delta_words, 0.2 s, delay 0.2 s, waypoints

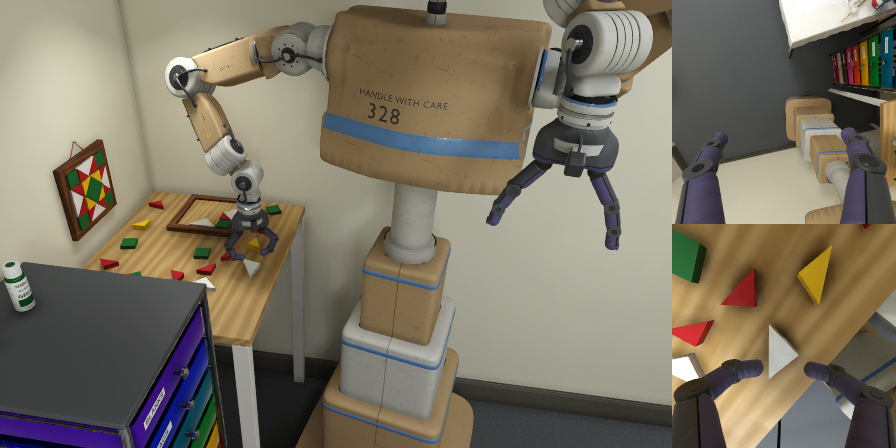R -197 805 1118, 0 100 0, 92 0 38, 41, tips 0 -29 130, 0 28 131. L 294 360 582, 0 100 0, -93 0 36, 126, tips 0 75 146, 0 -74 147. Base. Camera 840, 1 53 85, 100 -3 0

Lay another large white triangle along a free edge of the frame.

R down 23 away 1t500500500i500500500 L right 0 tipaway 0 B500500500
